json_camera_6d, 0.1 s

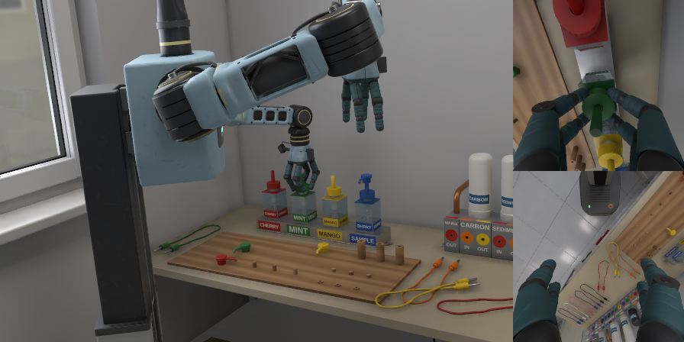R 214 -103 1298, 8 97 23, -8 -23 97, 112, tips 19 -66 131, 19 66 131, -19 66 131, -19 -66 131. L 144 47 1993, 8 97 24, 72 -22 65, 24, tips 19 19 130, 19 -21 130, -19 -17 130, -19 17 130. Base. Camera 1482, -8 -97 -24
{"right": {"position": [0.214, -0.103, 1.298], "rotation": [-0.993, 0.099, -0.059, -0.080, -0.228, 0.970], "gripper": 0.112, "thumb": [0.019, -0.066, 0.131], "index": [0.019, 0.066, 0.131], "middle": [-0.019, 0.066, 0.131], "ring": [-0.019, -0.066, 0.131]}, "left": {"position": [0.144, 0.047, 1.993], "rotation": [-0.685, -0.121, 0.718, 0.724, -0.217, 0.654], "gripper": 0.024, "thumb": [0.019, 0.019, 0.130], "index": [0.019, -0.021, 0.130], "middle": [-0.019, -0.017, 0.130], "ring": [-0.019, 0.017, 0.130]}, "base": [0.000, 0.000, 0.000]}

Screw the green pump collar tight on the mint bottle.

{"right": {"position": [0.214, -0.103, 1.298], "rotation": [-0.993, 0.098, -0.059, -0.080, -0.228, 0.970], "gripper": 0.112, "thumb": [0.019, -0.066, 0.131], "index": [0.019, 0.066, 0.131], "middle": [-0.019, 0.066, 0.131], "ring": [-0.019, -0.066, 0.131]}, "left": {"position": [0.143, 0.048, 1.993], "rotation": [-0.669, -0.125, 0.732, 0.739, -0.213, 0.639], "gripper": 0.010, "thumb": [0.020, 0.019, 0.130], "index": [0.019, -0.020, 0.130], "middle": [-0.019, -0.016, 0.129], "ring": [-0.019, 0.016, 0.130]}, "base": [0.000, 0.000, 0.000]}
